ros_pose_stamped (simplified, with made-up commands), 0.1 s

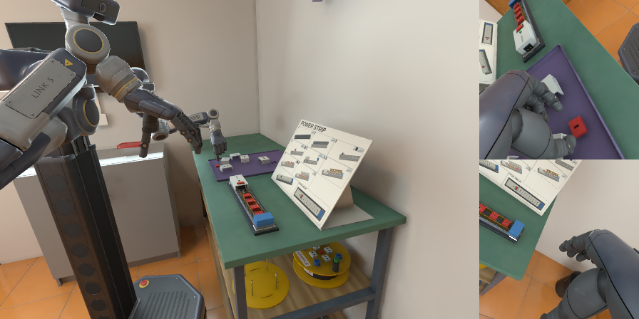R 322 -260 313, 0 0 -100, 98 17 0, 96, tips 15 -12 123, 21 106 124, 4 106 125, -13 107 122, -28 104 102. L 340 442 58, 0 0 -100, -26 97 0, 21, tips 15 -22 124, 15 -73 126, 6 -43 74, -10 -40 66, -21 -39 59. Base. Camera 484 -765 454, -2 95 -33, 100 0 -6
right_pose: {position: {x: 0.3216, y: -0.2599, z: 0.3130}, orientation: {x: -0.643, y: -0.766, z: -0.001, w: 0.000}}
right_gripper: {position: 0.0960}
right_thumb: {thumb_x: 0.0150, thumb_y: -0.0121, thumb_z: 0.1231}
right_index: {index_x: 0.0211, index_y: 0.1057, index_z: 0.1242}
right_middle: {middle_x: 0.0040, middle_y: 0.1063, middle_z: 0.1253}
right_ring: {ring_x: -0.0125, ring_y: 0.1067, ring_z: 0.1216}
right_little: {little_x: -0.0281, little_y: 0.1044, little_z: 0.1022}
left_pose: {position: {x: 0.3403, y: 0.4417, z: 0.0578}, orientation: {x: 0.130, y: -0.992, z: 0.002, w: 0.001}}
left_gripper: {position: 0.0214}
left_thumb: {thumb_x: 0.0153, thumb_y: -0.0217, thumb_z: 0.1242}
left_index: {index_x: 0.0148, index_y: -0.0731, index_z: 0.1258}
left_middle: {middle_x: 0.0065, middle_y: -0.0431, middle_z: 0.0739}
left_ring: {ring_x: -0.0098, ring_y: -0.0403, ring_z: 0.0656}
left_little: {little_x: -0.0214, little_y: -0.0395, little_z: 0.0592}
base: {forward: 0.0000, left: 0.0000, turn_left: 0.000}

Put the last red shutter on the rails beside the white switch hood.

right_pose: {position: {x: 0.3216, y: -0.2597, z: 0.3128}, orientation: {x: -0.643, y: -0.766, z: -0.001, w: 0.000}}
right_thumb: {thumb_x: 0.0149, thumb_y: -0.0120, thumb_z: 0.1231}
left_pose: {position: {x: 0.3405, y: 0.4409, z: 0.0376}, orientation: {x: 0.130, y: -0.991, z: 0.002, w: 0.001}}
left_gripper: {position: 0.0218}
left_thumb: {thumb_x: 0.0154, thumb_y: -0.0217, thumb_z: 0.1242}
left_index: {index_x: 0.0147, index_y: -0.0719, index_z: 0.1257}
left_middle: {middle_x: 0.0065, middle_y: -0.0433, middle_z: 0.0742}
left_ring: {ring_x: -0.0098, ring_y: -0.0402, ring_z: 0.0655}
left_little: {little_x: -0.0212, little_y: -0.0395, little_z: 0.0589}
base: {forward: 0.0000, left: 0.0001, turn_left: 0.000}
